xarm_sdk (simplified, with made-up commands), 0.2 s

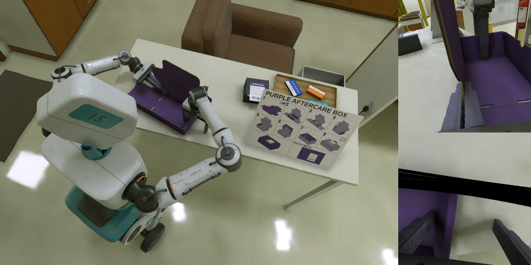R 476 -136 24, 0 0 -100, 6 -100 0, 110. L 533 99 40, 6 -93 -36, -100 -6 0, 3. Base. Camera -35 -457 1165, 38 22 -90, 59 -81 5
right.set_servo_cartesian([476.4, -135.7, 23.9, -179.8, -0.1, 3.4])
right.set_gripper_position(728)
left.set_servo_cartesian([533.2, 98.7, 40.5, 179.3, -68.8, -85.7])
left.set_gripper_position(17)
base.move(0.0, 0.0, 0.0)

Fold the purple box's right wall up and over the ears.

right.set_servo_cartesian([476.6, -126.8, 22.9, -179.9, 0.0, 3.4])
right.set_gripper_position(463)
left.set_servo_cartesian([533.4, 99.1, 40.3, 180.0, -69.0, -86.4])
left.set_gripper_position(0)
base.move(0.2, -0.1, 0.0)
